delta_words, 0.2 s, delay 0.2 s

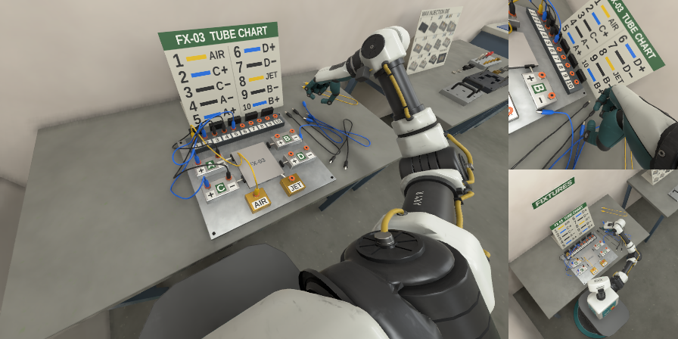R 250 355 531, 4 100 6, -84 1 54, 11, tips 17 29 106, 18 65 108, 7 43 74, -10 40 66, -21 39 59. Base. Head -27 48. Camera 487, 6 84 55, 100 -7 0

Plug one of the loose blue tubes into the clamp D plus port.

R left 20 down 54 near 4 tipnear 3 cw 11 tipleft 3 close 1t500500500i500500500m500500500r500499499l500499499 B500500500
